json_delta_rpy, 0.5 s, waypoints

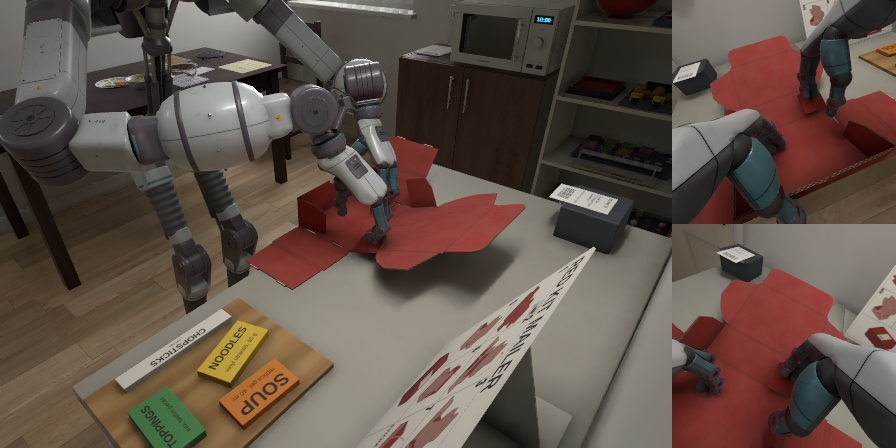R 740 -47 60, -25 15 -96, 97 7 -25, 61, tips 21 17 153, 30 99 155, 6 99 155. L 642 74 37, -23 -30 -93, -97 1 24, 96, tips 22 5 152, 30 -115 155, 6 -108 152. Base. Camera 1247 -659 565, -57 61 -54, 74 67 -2

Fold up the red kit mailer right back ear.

{"right": {"position": {"x": -15.3, "y": -50.3, "z": 22.4}, "rotation": {"roll": 8.5, "pitch": 1.0, "yaw": 0.6}, "thumb": {"thumb_x": 0.0, "thumb_y": 0.1, "thumb_z": 0.0}, "index": {"index_x": -0.1, "index_y": 0.8, "index_z": 0.2}}, "left": {"position": {"x": -2.1, "y": -0.9, "z": -11.0}, "rotation": {"roll": -0.4, "pitch": 2.3, "yaw": 0.0}, "grip": 0.78, "thumb": {"thumb_x": -0.4, "thumb_y": -5.1, "thumb_z": 1.0}, "index": {"index_x": -0.1, "index_y": 0.6, "index_z": -0.1}, "middle": {"middle_x": -1.0, "middle_y": -3.3, "middle_z": 2.3}}}
